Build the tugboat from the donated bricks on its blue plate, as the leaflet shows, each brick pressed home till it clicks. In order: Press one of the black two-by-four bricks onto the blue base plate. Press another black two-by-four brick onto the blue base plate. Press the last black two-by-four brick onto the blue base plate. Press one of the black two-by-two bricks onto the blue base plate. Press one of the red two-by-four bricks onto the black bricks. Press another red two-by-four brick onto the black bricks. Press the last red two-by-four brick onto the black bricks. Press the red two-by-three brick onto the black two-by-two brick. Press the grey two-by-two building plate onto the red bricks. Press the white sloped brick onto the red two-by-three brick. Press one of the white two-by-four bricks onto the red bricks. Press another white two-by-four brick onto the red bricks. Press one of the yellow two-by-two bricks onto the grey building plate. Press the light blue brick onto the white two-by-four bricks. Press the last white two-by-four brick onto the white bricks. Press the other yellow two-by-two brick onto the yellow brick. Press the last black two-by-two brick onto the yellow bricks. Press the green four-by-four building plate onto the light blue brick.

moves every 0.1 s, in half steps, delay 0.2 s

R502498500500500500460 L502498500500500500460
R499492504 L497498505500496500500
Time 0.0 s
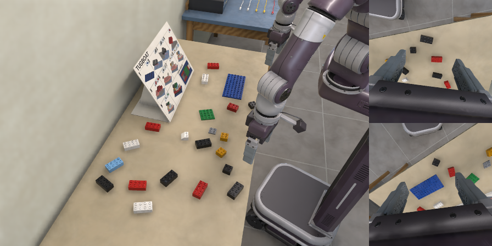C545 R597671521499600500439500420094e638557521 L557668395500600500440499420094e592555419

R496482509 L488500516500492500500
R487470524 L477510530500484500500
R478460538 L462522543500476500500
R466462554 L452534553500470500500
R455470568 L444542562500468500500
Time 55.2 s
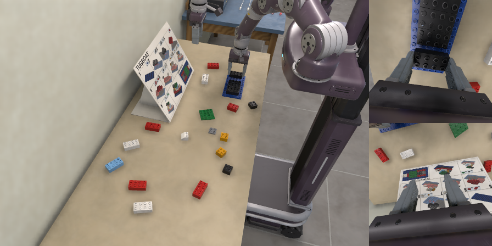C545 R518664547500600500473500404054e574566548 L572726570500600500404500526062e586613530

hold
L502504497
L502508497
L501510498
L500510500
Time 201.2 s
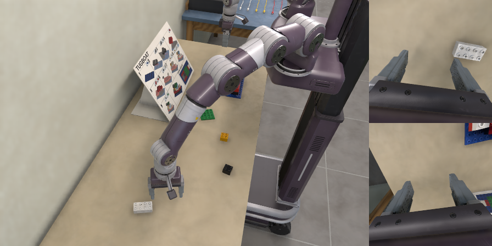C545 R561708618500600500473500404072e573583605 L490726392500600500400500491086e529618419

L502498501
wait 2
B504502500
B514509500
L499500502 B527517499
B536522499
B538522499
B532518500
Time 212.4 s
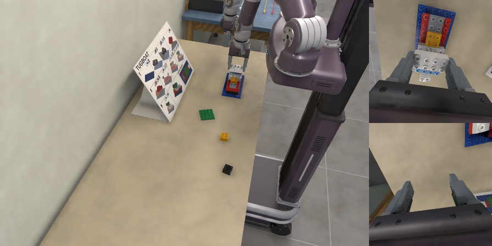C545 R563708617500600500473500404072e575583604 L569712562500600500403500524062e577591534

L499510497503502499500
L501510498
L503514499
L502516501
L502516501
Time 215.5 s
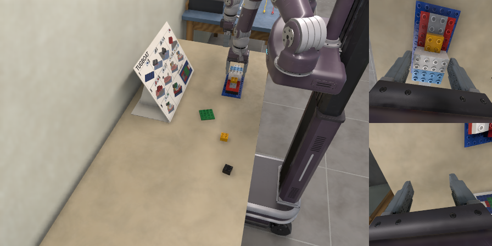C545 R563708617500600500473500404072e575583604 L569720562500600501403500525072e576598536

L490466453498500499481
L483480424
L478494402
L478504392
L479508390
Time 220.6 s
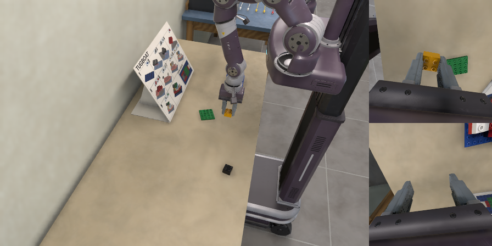C545 R563708617500600500473500404072e575583604 L553717490499600499403500526030e540592499

L522482601
L522486601501498498500
L522486601
L524486602
L522488601
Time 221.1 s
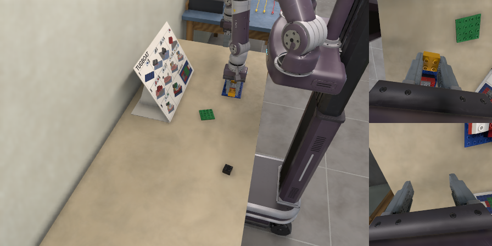C545 R563708617500600500473500404072e575583604 L559711518500600499403500525030e559584518

L522492598
L522496594502500501500
L521500578
L515506560
L510512535
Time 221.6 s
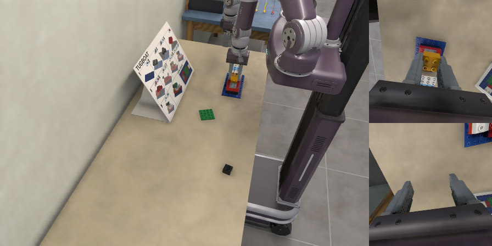C545 R563708617500600500473500404072e575583604 L565709545500600499403500525030e571585528

L505512518
L502508504
hold
hold
hold
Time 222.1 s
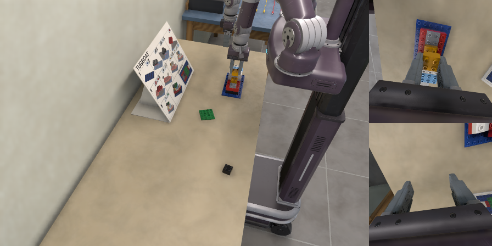C545 R563708617500600500473500404072e575583604 L567712554500600500403500525030e574589531

hold
hold
hold
L502496497
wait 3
L500504500
L500508500
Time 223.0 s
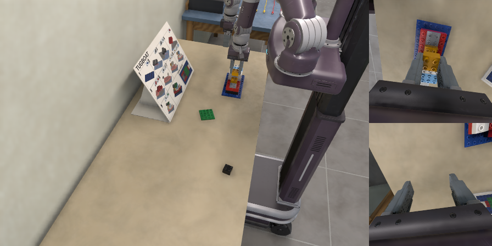C545 R563708617500600500473500404072e575583604 L567712554500600500403500525030e574589531

L501510498
L502512497
L503516499
L502518501
L502516501
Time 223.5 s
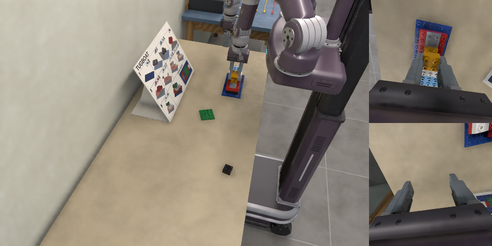C545 R563708617500600500473500404072e575583604 L567715554500600500403500525030e574591532

L502512501
L503510499
L501506498
L501502498
hold
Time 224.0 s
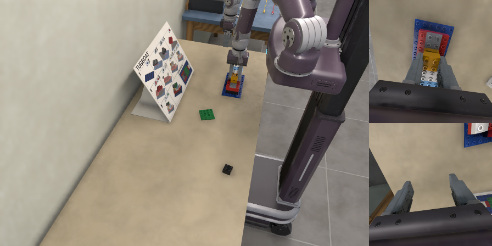C545 R563708617500600500473500404072e575583604 L567719555500600500403500525030e574596533

hold
L501506498
L501512498
L501514498
L501514498
hold
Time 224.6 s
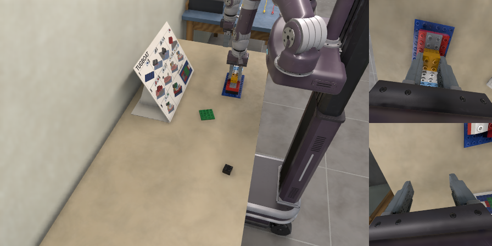C545 R563708617500600500473500404072e575583604 L567720555500600500403500525030e574596533

hold
L501510498
L501506498
L501502498
L501500498500500500510
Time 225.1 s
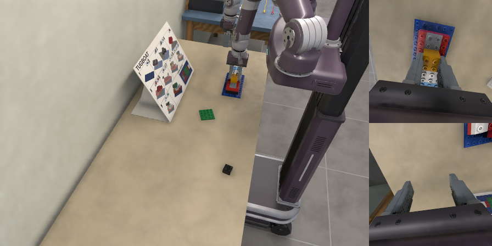C545 R563708617500600500473500404072e575583604 L567720555500600500403500525030e574596533

hold
hold
L502498497
hold
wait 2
L501482498
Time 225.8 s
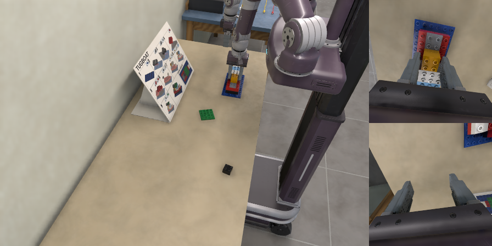C545 R563708617500600500473500404072e575583604 L567720555500600500403500525040e574596533

L499466494
L498462474
L494466451500502500513
L490478424500504500500
L485492402500506500500
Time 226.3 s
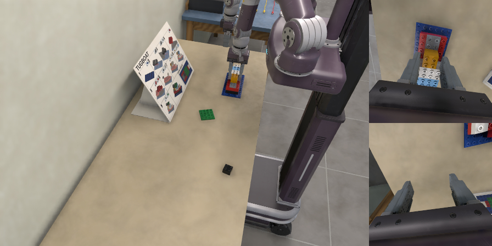C545 R563708617500600499473499404072e575583604 L567713552500600500403500525040e574591531

L485500392
L486502390498504499500
L486504390498506499500
L485506392500506500500
L485506392499506502500
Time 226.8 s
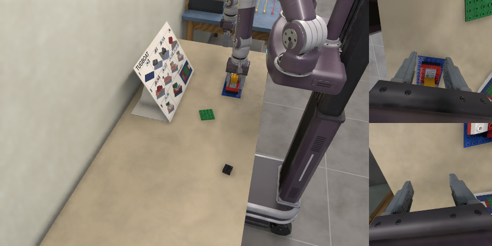C545 R563708617500600499473499404072e575583604 L563712525501600500404500530053e565585523

L486506390499504502500
L486508390499504502500
L486508390499506502500
L485506392497506501500
L485508392497504501500
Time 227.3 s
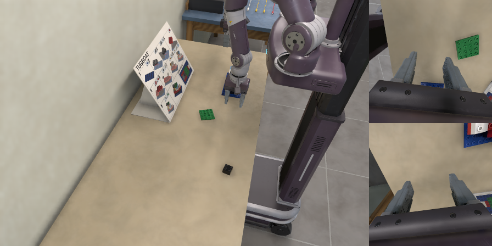C545 R563708617500600499473499404072e575583604 L558714493500600501406500535053e545589502

L486508390499504502500
L483510391499504502500
L485510392497506501500
L485512392497506501500
L485514392499504502500
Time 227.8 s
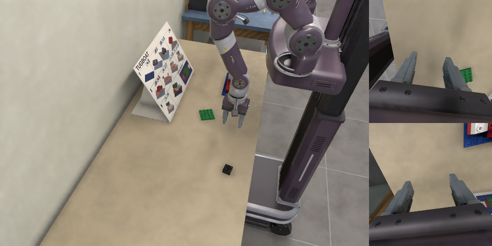C545 R563708617500600500473499404072e575583604 L554716467501600501408500539053e532593472

L484514394499504502500
L484516396497504501500
L485520402497504501500
L487522417497504501500
L490522436497504501500
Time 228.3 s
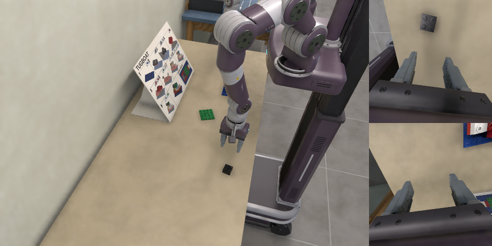C545 R563708617500600500473500404072e575583604 L550721439500600502410499543053e537595434

L493518460
L497516479
L498508492
L499502497
hold
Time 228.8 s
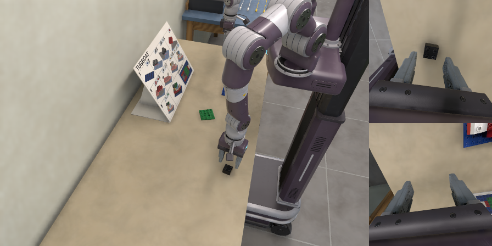C545 R563708617500600500473500404072e575583604 L548726426500600501411500545053e542599421

hold
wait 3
L502500501
hold
L502498501
hold
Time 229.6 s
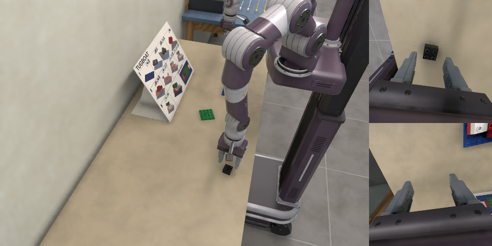C545 R563708617500600500473500404072e575583604 L547726426500600500411500545053e542600422

hold
L502518501
L502536501
L503542499
L503536499
L503522499
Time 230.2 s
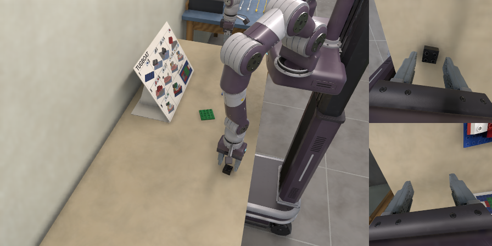C545 R563708617500600500473500404072e575583604 L547731427500600500411500545053e541604421

L502510501500500500466
L502504501
hold
hold
L503484499
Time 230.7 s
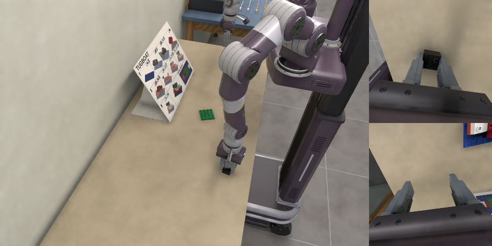C545 R563708617500600500473500404072e575583604 L547736427500600500411500545031e541609421

L503464502
L503450517
L507444536
L512448565500498500500
L516456589500494500500
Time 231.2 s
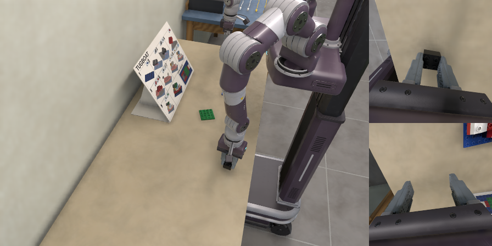C545 R563708617500600500473500404072e575583604 L548728429500600500411500545031e541603422

L518464600500494500500
L520470604503496499500
L521474607503496499500
L521478607502494501500
L520480609502494501500
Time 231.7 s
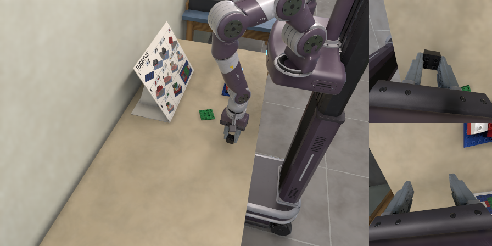C545 R563708617500600500473500404072e575583604 L551718454500600499409501541031e533594447

L520482609503494499500
L520484609503494499500
L518486607503494499500
L518488607
L518490607504496498500
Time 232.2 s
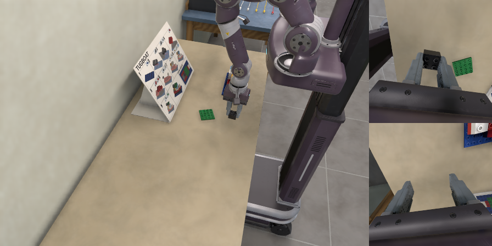C545 R563708617500600500473500404072e575583604 L556713484499600498407500536030e539589490

L520490609504494498500
L520490609503494499500
L517492609503494499500
L517492609501494498500
L517492609501494498500
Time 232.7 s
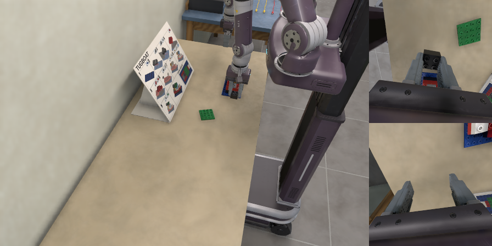C545 R563708617500600500473500404072e575583604 L561710513499600499405500531030e558584515

L517494609
L516496606502496501500
L517498602502494501500
L515502586
L513506568503496499500
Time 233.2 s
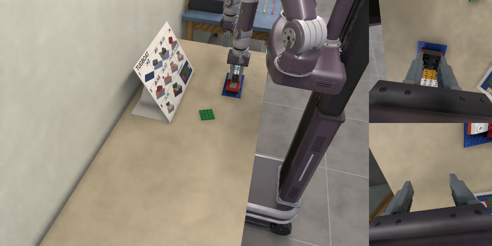C545 R563708617500600500473500404072e575583604 L565709543500600499404500526030e571584526

L509510544
L505512522
L503508507
hold
L501498498
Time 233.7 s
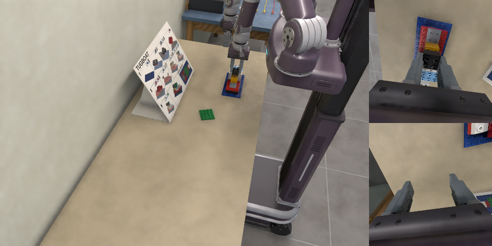C545 R563708617500600500473500404072e575583604 L568712556500600500403500524030e575589531

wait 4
L501498496
hold
hold
hold
L501506498
L501512498
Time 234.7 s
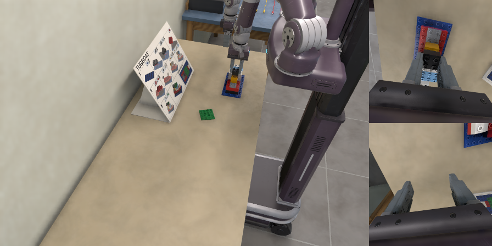C545 R563708617500600500473500404072e575583604 L567712556500600500403500524030e575590531

L501510498
L502506497
L502504497
hold
hold
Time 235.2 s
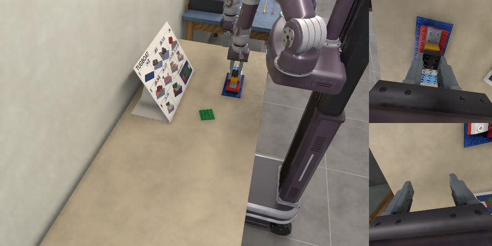C545 R563708617500600500473500404072e575583604 L567714556500600500403500524030e575592532

L501506498
L501512498
L501514498
L499514497
hold
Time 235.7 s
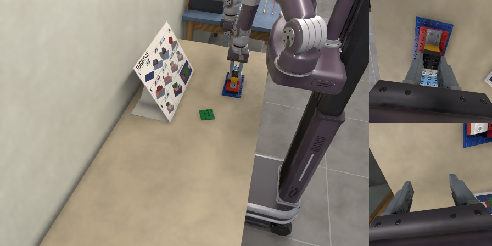C545 R563708617500600500473500404072e575583604 L567715556500600500403500524030e575593532

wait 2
L499510497
L499506497
L499502497
L499500497498500499510
hold
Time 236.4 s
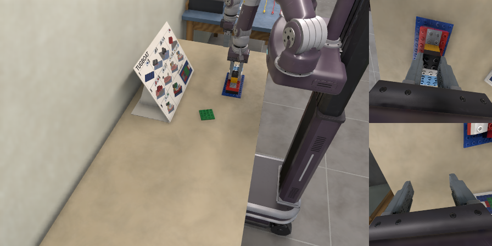C545 R563708617500600500473500404072e575583604 L567715556500600500403500524030e575593532

L501498498
hold
hold
hold
hold
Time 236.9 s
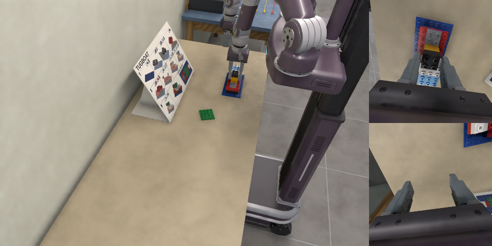C545 R563708617500600500473500404072e575583604 L567715556500600500403501524040e575593532

L501484498
L501468496
L493460486
L482460469
L465476448
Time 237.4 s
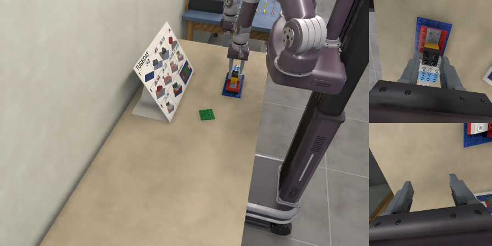C545 R563708617500600499473499404072e575583604 L567711556500600500403500524040e575590531

L451494429500498500539
L445510421500490500500
L441520418499480502500
L442526417499476502500
L444530418500476500500
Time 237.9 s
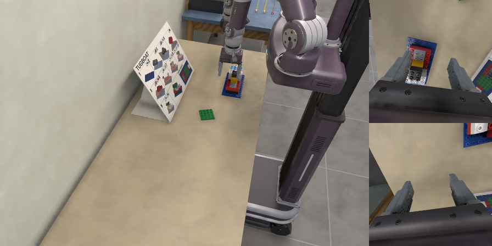C545 R563708617500600500473500404072e575583604 L555708539501600500402501519080e565583524

L446534419500476500500
L446536419499476502500
L449538421499478502500
L453540426502480501500
L464538443502482501500
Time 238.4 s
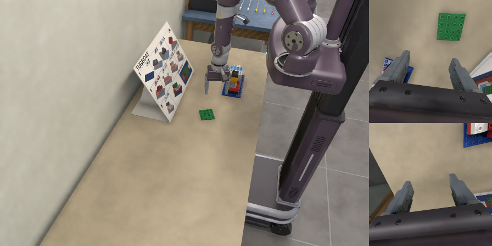C545 R563708617500600500473500404072e575583604 L540717518501600500400501497079e549590512

L473534458500486500500
L482526476
L493518488502496501500
L498508496
hold
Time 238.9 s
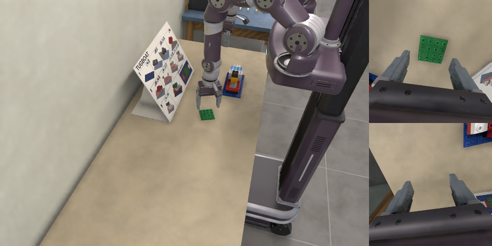C545 R563708617500600500473500404072e575583604 L532726507501600500401501486079e537599503

hold
hold
L501500498
L501508498
L499522497500502500500
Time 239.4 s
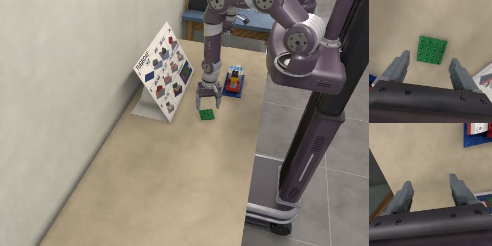C545 R563708617500600500473500404072e575583604 L531727506500600500401500485079e536600503

L499532497e491534506
L501536498499500502500
L502528497
L502516497
L501506498
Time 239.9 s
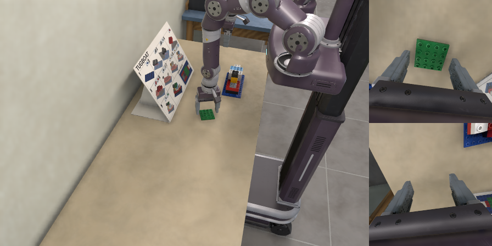C545 R563708617500600500473500404072e575583604 L531734506500600500401500485079e535607504

hold
hold
L501500498500500500466
hold
hold
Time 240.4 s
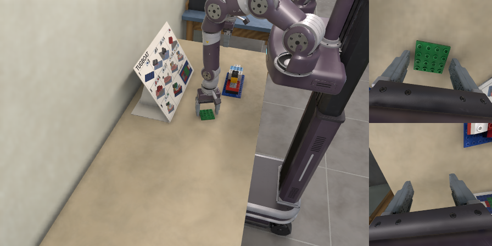C545 R563708617500600500473500404072e575583604 L531736506500600500401500485079e535609504

hold
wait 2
L501482498
L503466499
L511450509
L519438522
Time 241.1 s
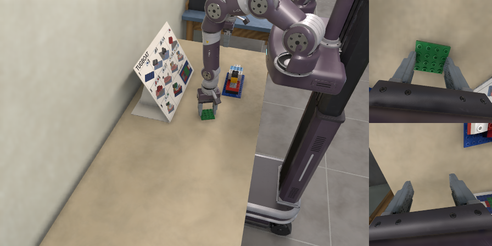C545 R563708617500600500473500404072e575583604 L531735506500600500401500485057e535608504

L531436544501504498500
L543440562501506498500
L551442572501510498500
L552446575498514499500
L549448578498518499500
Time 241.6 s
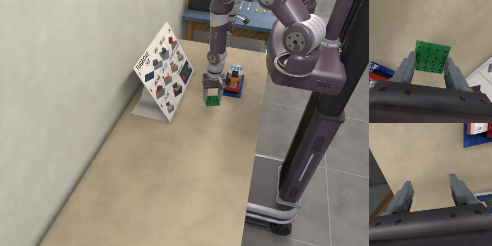C545 R563708617500600500473500404072e575583604 L538719515499600500401499488057e544593510

L549452578500518500500
L554458581500516500500
L557468585501518498500
L554478588501520498500
L554488588501518498500
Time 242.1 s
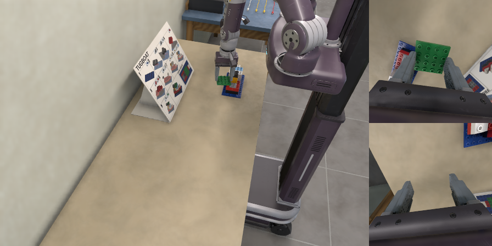C545 R563708617500600500473500404072e575583604 L552706536499600499400499502057e561582521

L554496586501518498500
L552502582503516499500
L543508569503514499500
L533514552503512499500
L520516532
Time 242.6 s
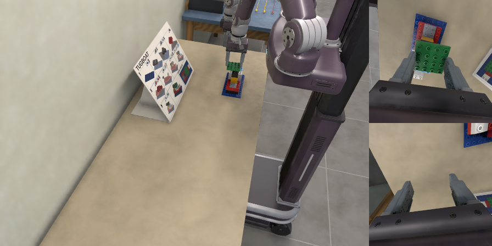C545 R563708617500600500473500404072e575583604 L566704560500600499402500518057e575584530

L509512515501504498500
L507506504
L503502499
L501500498502500501500
hold
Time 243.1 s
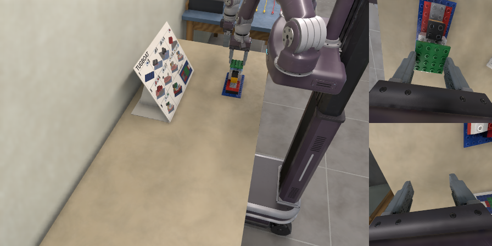C545 R563708617500600500473500404072e575583604 L570707568500600499403501525057e579590534

hold
hold
L501502498
L501506498
L502510497
